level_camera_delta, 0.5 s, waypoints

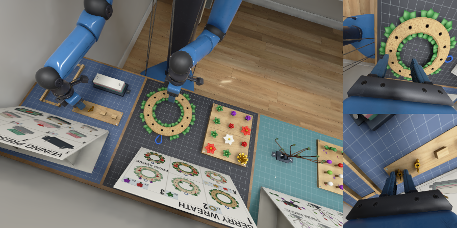R -364 726 292, 0 100 0, 80 0 -60, 22. L 70 660 335, 0 100 0, -30 0 -95, 60. Base. Camera 758, 8 94 33, 100 -9 0

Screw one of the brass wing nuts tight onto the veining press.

R500500500500500500478 B500500500
